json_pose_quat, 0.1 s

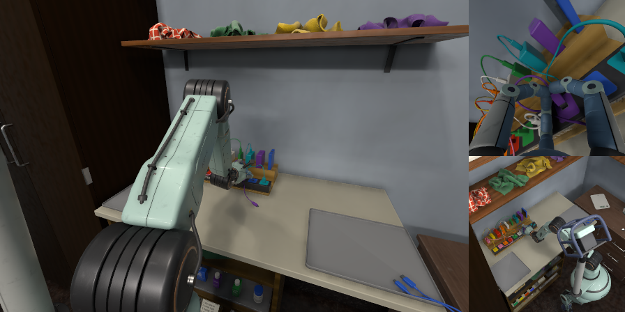R 711 119 84, 95 1 -31, -30 -20 -93, 2, tips 0 -2 133, 13 5 133, -9 4 132. Base. Camera -150 -185 551, 85 35 -40, 38 -93 0
{"arm": {"position": [0.711, 0.119, 0.084], "rotation": [0.373, -0.630, 0.509, -0.454], "gripper": 0.002, "thumb": [0.000, -0.002, 0.133], "index": [0.013, 0.005, 0.133], "middle": [-0.009, 0.004, 0.132]}, "base": [0.000, 0.000, 0.000]}

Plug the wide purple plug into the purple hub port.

{"arm": {"position": [0.710, 0.119, 0.083], "gripper": 0.000, "thumb": [0.000, 0.005, 0.127], "index": [0.001, 0.001, 0.125], "middle": [0.000, 0.000, 0.126]}}
